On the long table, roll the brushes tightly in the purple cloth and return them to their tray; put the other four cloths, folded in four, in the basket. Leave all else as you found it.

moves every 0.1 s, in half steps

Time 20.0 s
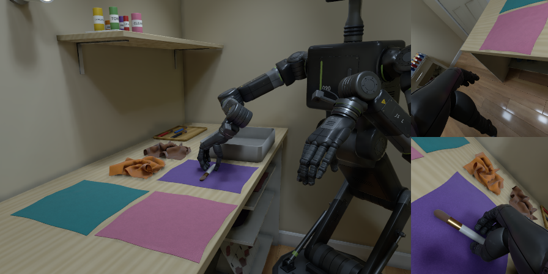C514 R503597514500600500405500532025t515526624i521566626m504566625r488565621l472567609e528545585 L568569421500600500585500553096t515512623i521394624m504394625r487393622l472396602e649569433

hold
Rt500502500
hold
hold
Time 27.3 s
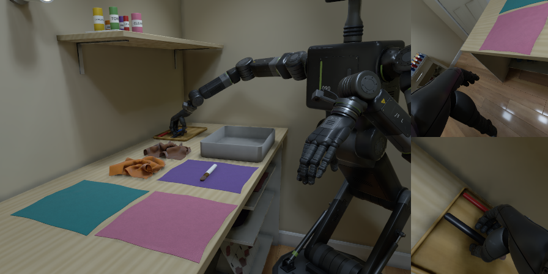C514 R460597653500600500407500536031t515523624i521570626m504570626r488570621l473573609e553512648 L568569421500600500585500553096t515512623i521394624m504394625r487393622l472396602e649569433

hold
Rt500505500i500494500m500494500r500496500l500495500
Rt500505500i500494500m500494500r500496500l500495500
Rt500504500i500494500m500494500r500496500l500495500
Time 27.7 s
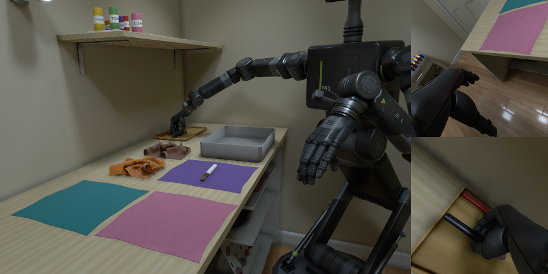C514 R460597654500600500407500536019t515529624i521563626m504563626r488566621l473567609e553512648 L568569421500600500585500553096t515512623i521394624m504394625r487393622l472396602e649569433

Rt500504500i500494500m500494500r500496500l500495500
Rt500499500i500499500r500496500l500495500
Rt500506499i499497499m500499499r500491500l500493500
Rt501511497i499495498m500499498
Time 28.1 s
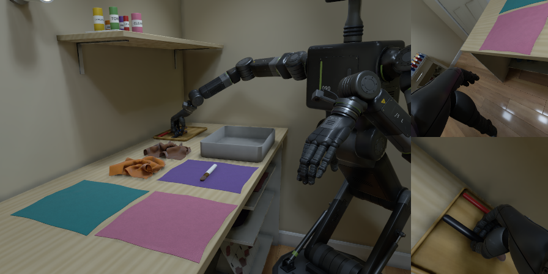C514 R460597654500600500407500536015t515529625i521560626m504558626r488561621l472560609e553512648 L568569421500600500585500553096t515512623i521394624m504394625r487393622l472396602e649569433

hold
Rt501511497i500494498m500497499r500499500l500497500
Rr500499499
Rr500498499
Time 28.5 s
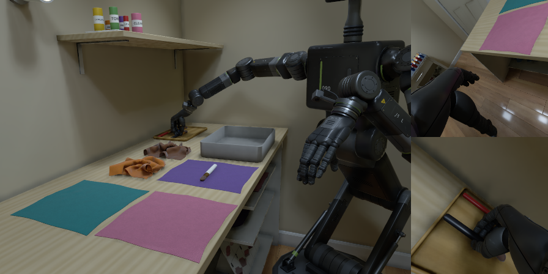C514 R460597654500600500407500536012t515532625i521559626m504559625r488556622l472554609e553512648 L568569421500600500585500553096t515512623i521394624m504394625r487393622l472396602e649569433

hold
hold
R502472499
R502444499
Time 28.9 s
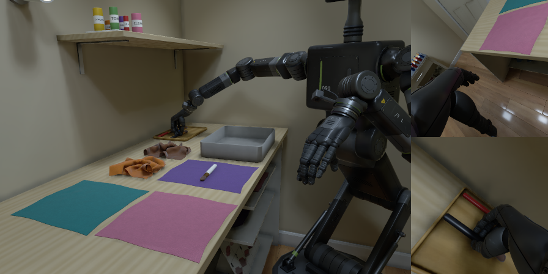C514 R460596653500600500407500536012t515532625i521559626m504559625r488555621l472554609e554511648 L568569421500600500585500553096t515512623i521394624m504394625r487393622l472396602e649569433

R502426499500502500500
R504426494
R505430482
R509434470
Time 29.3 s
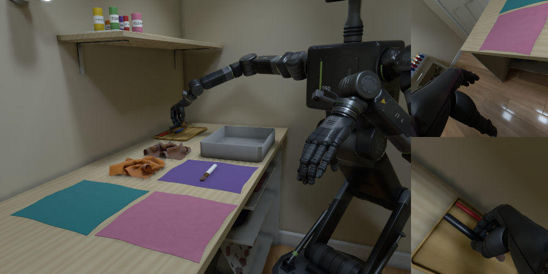C514 R461583653500600500407500537012t515532625i521559626m504558625r488555621l472554609e558506651 L568569421500600500585500553096t515512623i521394624m504394625r487393622l472396602e649569433

R516448452
R522462436
R524478424500498500500
R525486417
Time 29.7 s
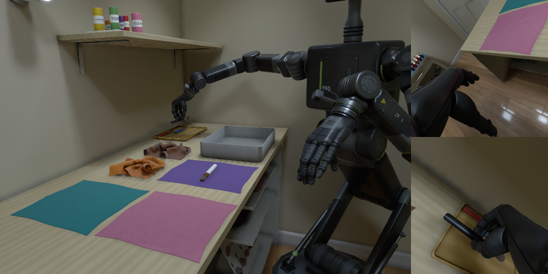C514 R465573641500600500407500536012t515532625i521559626m504558625r488555621l472554609e561503653 L568569421500600500585500553096t515512623i521394624m504394625r487393622l472396602e649569433

R528494414
R531496410
R531496406t499510497
R533494405
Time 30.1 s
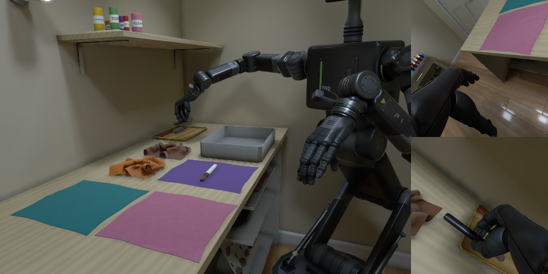C514 R470573626499600500407499536012t515532625i521559626m504558625r488555621l472554609e561503652 L568569421500600500585500553096t515512623i521394624m504394625r487393622l472396602e649569433

R534494402499498498500
R532494399
R533494396
R535494395
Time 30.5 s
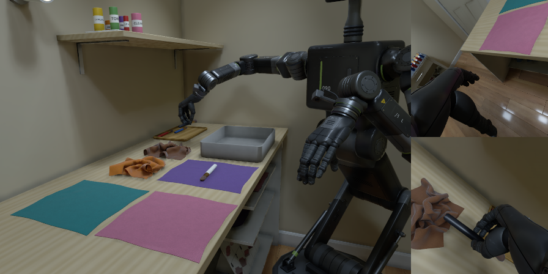C514 R477572603500600500406500535012t515532625i521559626m504559626r488555621l472554609e556507650 L568569421500600500585500553096t515512623i521394624m504394625r487393622l472396602e649569433

R536494393
R536494391500498500500
R536496393e447536453
R536496393e447538449
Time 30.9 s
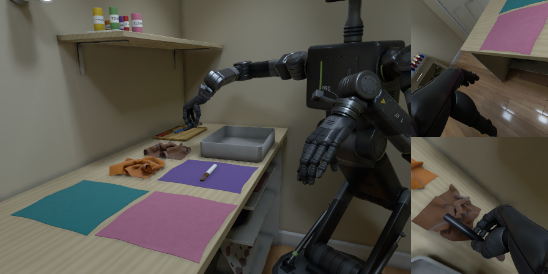C514 R485571582500600500406500535012t515532625i521559626m504559626r488555621l472554609e547515642 L568569421500600500585500553096t515512623i521394624m504394625r487393622l472396602e649570433

R535492394e444540437
R537496395e446542432
R536494397e448538425
R535494400500498500500e452538419
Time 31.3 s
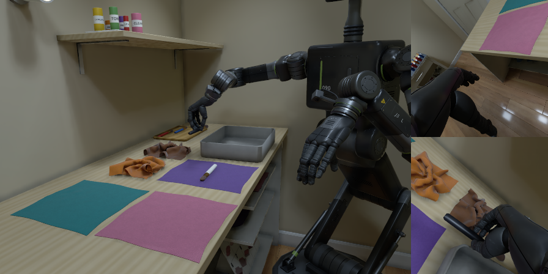C514 R491570561500600500406500534012t515532625i521559626m504559626r488555621l472554609e536523629 L568569421500600500585500553096t515512623i521394624m504394625r487393622l472396602e649569433

R533494401e454534415
R534496402e459530411
R534494407e466524410
R531496410e470520411
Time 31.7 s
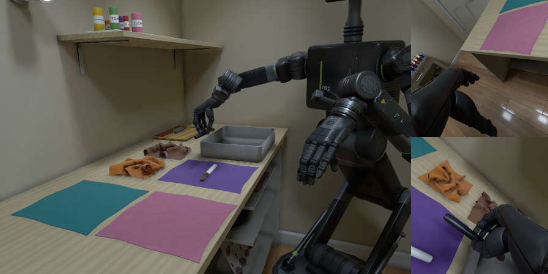C514 R497569543500600500406500534012t515532625i521559626m504559626r488555621l472554609e527529611 L567569421500600500585500553096t515512623i521394624m504394625r487393622l472396602e649569433

R529500416499498498500e474504415
R528508418e476488419
R526516423e478478424
R524526429e483478427
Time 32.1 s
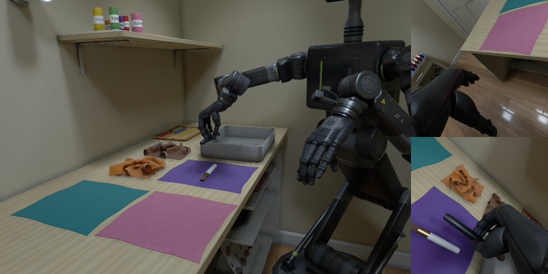C514 R504571524500600500406501533012t515532625i521559626m504559626r488555621l472554609e522528594 L568569421500600500585500553096t515512623i521394624m504394625r487393622l472396602e649569433

R520534437e488480433
R517540445e494492441
R513548451e500512445
R513548455
